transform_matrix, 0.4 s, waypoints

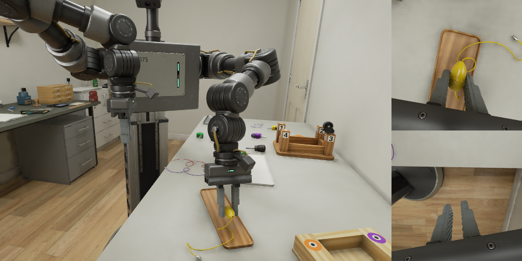R 376 -181 189, 0 0 -100, 92 -39 0, 15. L 624 20 46, 25 -6 -97, -25 -97 0, 23. Base. Camera 1057 -294 406, -86 43 -28, 44 90 3
right matrix: 0.389 0.921 -0.002 0.376 0.921 -0.389 0.001 -0.181 0.000 -0.002 -1.000 0.189; gripper: 0.015
left matrix: 0.936 -0.249 0.251 0.624 -0.240 -0.969 -0.065 0.020 0.259 0.000 -0.966 0.046; gripper: 0.023
base: 0.000 0.000 0.000

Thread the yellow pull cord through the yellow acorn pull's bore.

right matrix: 0.389 0.921 -0.002 0.376 0.921 -0.389 0.002 -0.181 0.001 -0.002 -1.000 0.189
left matrix: 0.957 -0.246 0.152 0.631 -0.243 -0.969 -0.038 0.023 0.156 0.000 -0.988 0.031; gripper: 0.000
